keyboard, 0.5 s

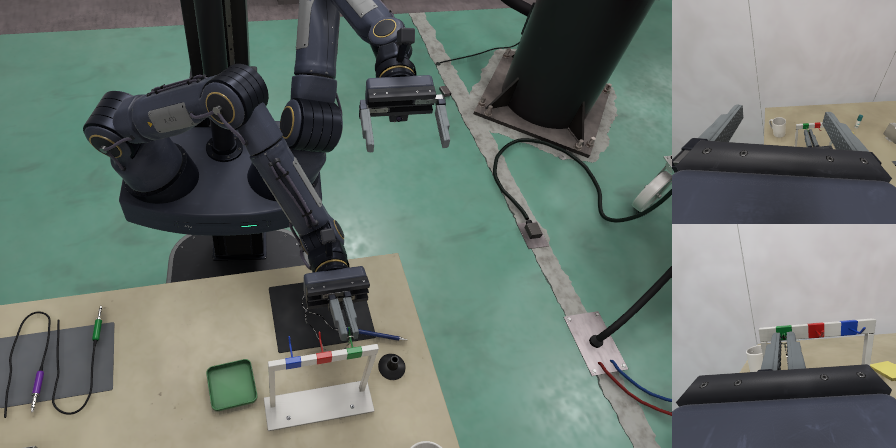R 89 866 415, 20 -18 -96, -98 0 -20, 8. L 165 642 642, 8 9 -99, -99 8 -8, 110. Camera 1054, 6 80 59, 100 -8 0

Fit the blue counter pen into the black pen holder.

R> d1 s2
